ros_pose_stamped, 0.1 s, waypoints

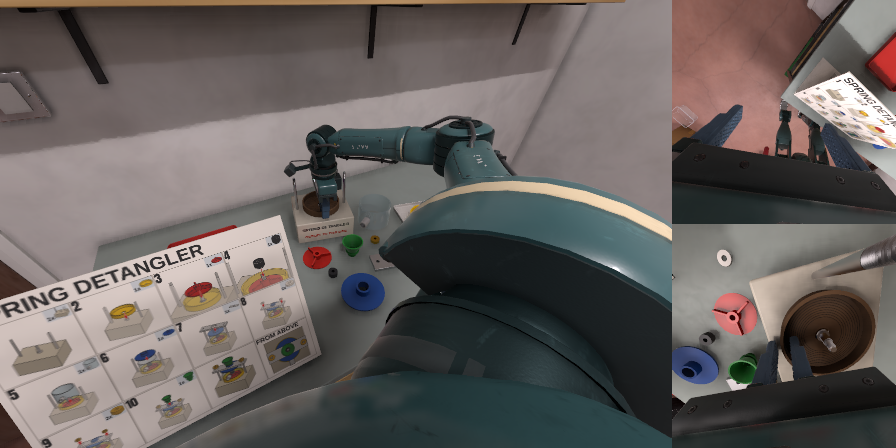R 466 -489 94, 0 1 -100, 79 -62 0, 18. L 464 230 390, 0 0 -100, 0 -100 0, 110. Base. Head -51 41. Camera 82 -65 550, 47 -58 -66, -78 -63 0
right_pose: {position: {x: 0.4657, y: -0.4894, z: 0.0939}, orientation: {x: -0.899, y: -0.438, z: -0.003, w: 0.002}}
right_gripper: {position: 0.0180}
left_pose: {position: {x: 0.4636, y: 0.2298, z: 0.3898}, orientation: {x: 1.000, y: 0.000, z: 0.000, w: 0.000}}
left_gripper: {position: 0.1100}
base: {forward: 0.0000, left: 0.0000, turn_left: 0.000}
head: {pan: -0.893, tilt: 0.724}

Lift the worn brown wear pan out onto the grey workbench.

right_pose: {position: {x: 0.4657, y: -0.4894, z: 0.0939}, orientation: {x: -0.898, y: -0.440, z: -0.004, w: 0.003}}
right_gripper: {position: 0.0000}
left_pose: {position: {x: 0.4636, y: 0.2299, z: 0.3898}, orientation: {x: 1.000, y: 0.000, z: 0.000, w: 0.000}}
base: {forward: 0.0005, left: 0.0005, turn_left: 0.000}
head: {pan: -0.890, tilt: 0.722}
